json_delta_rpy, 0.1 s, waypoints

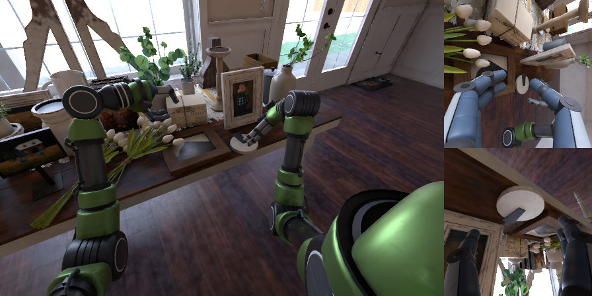R 596 -443 860, 50 35 -79, -61 79 -4, 126, tips 0 -75 146, 12 74 147, -12 74 147. L 685 -156 986, 36 -68 -63, -10 -70 70, 39, tips 0 29 146, 12 -28 147, -12 -28 147. Camera 110 -42 1290, 67 -36 -65, -47 -88 0

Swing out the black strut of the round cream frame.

{"right": {"position": {"x": 0.3, "y": -0.3, "z": -3.7}, "rotation": {"roll": 1.1, "pitch": 1.7, "yaw": 0.7}, "thumb": {"thumb_x": 0.0, "thumb_y": 0.1, "thumb_z": 0.0}, "index": {"index_x": 0.0, "index_y": -0.1, "index_z": 0.0}, "middle": {"middle_x": 0.0, "middle_y": -0.1, "middle_z": 0.0}}, "left": {"position": {"x": 5.4, "y": -4.8, "z": -3.1}, "rotation": {"roll": -0.8, "pitch": -0.1, "yaw": 0.4}, "thumb": {"thumb_x": 0.0, "thumb_y": 0.1, "thumb_z": 0.1}, "index": {"index_x": 0.0, "index_y": -0.2, "index_z": 0.6}, "middle": {"middle_x": 0.0, "middle_y": -0.2, "middle_z": 0.6}}}
